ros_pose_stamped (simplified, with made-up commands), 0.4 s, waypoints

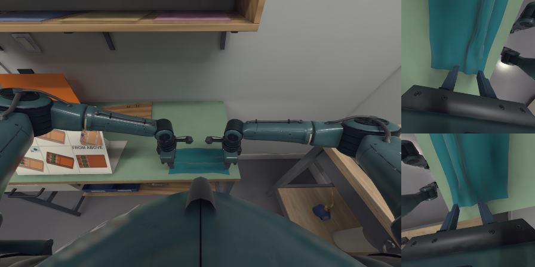R 418 -114 40, 0 0 -100, 100 -1 0, 43. L 422 128 39, 1 1 -100, -100 0 -1, 43. Base. Head 0 48. Camera 108 0 577, 67 0 -74, 0 -100 0
right_pose: {position: {x: 0.4182, y: -0.1144, z: 0.0397}, orientation: {x: -0.710, y: -0.704, z: 0.000, w: 0.000}}
right_gripper: {position: 0.0429}
left_pose: {position: {x: 0.4222, y: 0.1275, z: 0.0395}, orientation: {x: -0.706, y: 0.708, z: 0.000, w: 0.007}}
left_gripper: {position: 0.0427}
base: {forward: 0.0000, left: 0.0000, turn_left: 0.000}
head: {pan: 0.000, tilt: 0.837}

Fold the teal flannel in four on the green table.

right_pose: {position: {x: 0.3963, y: -0.0989, z: 0.0646}, orientation: {x: -0.841, y: -0.540, z: -0.017, w: 0.010}}
right_gripper: {position: 0.0459}
left_pose: {position: {x: 0.4584, y: 0.1152, z: 0.0638}, orientation: {x: -0.543, y: 0.840, z: -0.009, w: -0.018}}
head: {pan: 0.001, tilt: 0.837}
